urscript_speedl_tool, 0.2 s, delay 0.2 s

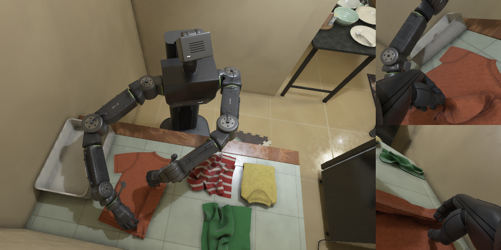R -215 1018 54, 31 93 -20, 58 -35 -73, 23, tips 13 22 104, 18 57 105, 4 56 105, -11 57 102, -23 58 92. L -130 975 225, 0 100 0, 100 0 -1, 0, tips 12 -37 105, 16 -42 105, 1 -41 106, -11 -38 103, -23 -40 92. Base. Camera 1909, 2 89 46, 100 -2 0

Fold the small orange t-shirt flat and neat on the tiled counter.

speedl(in_tool([-0.005, -0.013, -0.019, 0.00, 0.00, 0.00]), a=5) # right
rq_move(184) # right
set_thumb([0.000, 0.000, 0.000]) # right
set_index([0.000, 0.000, 0.000]) # right
set_middle([0.000, 0.000, 0.000]) # right
set_ring([0.000, 0.000, 0.000]) # right
set_little([0.000, 0.000, 0.000]) # right
speedl(in_tool([0.000, 0.000, 0.000, 0.00, 0.00, 0.00]), a=5) # left
rq_move(255) # left
set_thumb([0.000, 0.000, 0.000]) # left
set_index([0.000, 0.000, 0.000]) # left
set_middle([0.000, 0.000, 0.000]) # left
set_ring([0.000, 0.000, 0.000]) # left
set_little([0.000, 0.000, 0.000]) # left
set_base([0.000, 0.000, 0.00])
